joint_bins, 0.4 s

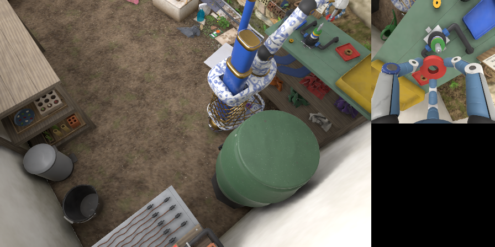R joints 7 23 4 64 -2 93 -28, 543 -41 1056, -1 -1 -100, 91 42 -1, 46, tips 0 -31 146, 27 16 146, -27 15 146. Torso joints 400. Base. Camera -966 -625 2206, 22 34 -91, 85 -53 1

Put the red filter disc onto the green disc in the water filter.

121 144 129 112 126 128 136 56 128 128 128 128 128 128 128 128 128 128 128 128 128
